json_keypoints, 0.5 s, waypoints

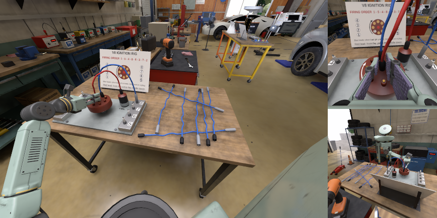R 863 52 990, 67 -65 -36, -70 -71 -1, 18. Base. Head -29 41. Camera 230 -40 1351, 66 -36 -66, -48 -88 0
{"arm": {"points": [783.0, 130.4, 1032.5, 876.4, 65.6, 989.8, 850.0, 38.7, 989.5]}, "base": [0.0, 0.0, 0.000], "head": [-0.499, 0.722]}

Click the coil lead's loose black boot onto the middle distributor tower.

{"arm": {"points": [782.3, 130.8, 1033.5, 881.3, 71.3, 991.5, 844.4, 33.7, 991.0]}, "head": [-0.498, 0.722]}
